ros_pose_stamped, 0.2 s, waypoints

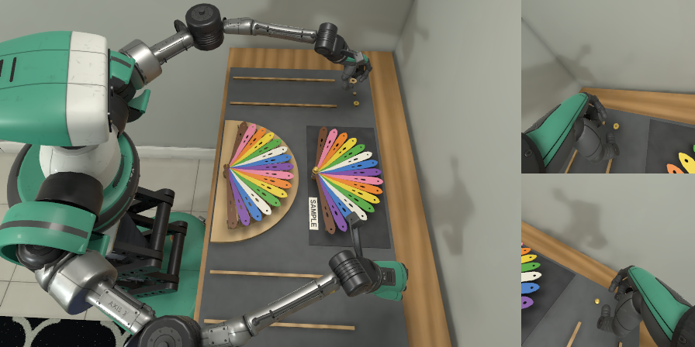R 726 -192 925, -1 22 -97, 100 0 -1, 15, tips 17 25 106, 17 67 108, 6 43 74, -10 40 66, -21 39 60. L 731 389 934, 15 -17 -97, -77 -64 -1, 15, tips 17 -25 106, 17 -67 108, 6 -43 73, -10 -40 65, -21 -39 59. Base. Camera 478 -453 1768, -3 52 -85, 100 4 -1
right_pose: {position: {x: 0.7261, y: -0.1917, z: 0.9250}, orientation: {x: -0.703, y: -0.703, z: -0.076, w: 0.082}}
right_gripper: {position: 0.0147}
right_thumb: {thumb_x: 0.0168, thumb_y: 0.0254, thumb_z: 0.1064}
right_index: {index_x: 0.0172, index_y: 0.0669, index_z: 0.1077}
right_middle: {middle_x: 0.0062, middle_y: 0.0433, middle_z: 0.0744}
right_ring: {ring_x: -0.0100, ring_y: 0.0400, ring_z: 0.0660}
right_little: {little_x: -0.0211, little_y: 0.0387, little_z: 0.0597}
left_pose: {position: {x: 0.7306, y: 0.3888, z: 0.9338}, orientation: {x: 0.900, y: -0.420, z: 0.107, w: 0.047}}
left_gripper: {position: 0.0154}
left_thumb: {thumb_x: 0.0169, thumb_y: -0.0249, thumb_z: 0.1060}
left_index: {index_x: 0.0175, index_y: -0.0671, index_z: 0.1077}
left_middle: {middle_x: 0.0063, middle_y: -0.0435, middle_z: 0.0735}
left_ring: {ring_x: -0.0098, ring_y: -0.0402, ring_z: 0.0653}
left_little: {little_x: -0.0211, little_y: -0.0392, little_z: 0.0593}
base: {forward: 0.0000, left: 0.0000, turn_left: 0.000}

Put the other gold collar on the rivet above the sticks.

right_pose: {position: {x: 0.7291, y: -0.1916, z: 0.9255}, orientation: {x: -0.703, y: -0.703, z: -0.076, w: 0.082}}
right_gripper: {position: 0.0134}
right_thumb: {thumb_x: 0.0169, thumb_y: 0.0266, thumb_z: 0.1063}
right_index: {index_x: 0.0166, index_y: 0.0671, index_z: 0.1076}
right_middle: {middle_x: 0.0059, middle_y: 0.0430, middle_z: 0.0745}
right_ring: {ring_x: -0.0100, ring_y: 0.0402, ring_z: 0.0654}
right_little: {little_x: -0.0208, little_y: 0.0386, little_z: 0.0597}
left_pose: {position: {x: 0.7331, y: 0.3916, z: 0.9339}, orientation: {x: 0.900, y: -0.420, z: 0.107, w: 0.047}}
left_gripper: {position: 0.0148}
left_thumb: {thumb_x: 0.0170, thumb_y: -0.0251, thumb_z: 0.1059}
left_index: {index_x: 0.0170, index_y: -0.0679, index_z: 0.1076}
left_middle: {middle_x: 0.0063, middle_y: -0.0435, middle_z: 0.0745}
left_ring: {ring_x: -0.0098, ring_y: -0.0402, ring_z: 0.0663}
left_little: {little_x: -0.0213, little_y: -0.0393, little_z: 0.0601}
base: {forward: 0.0001, left: -0.0001, turn_left: 0.000}
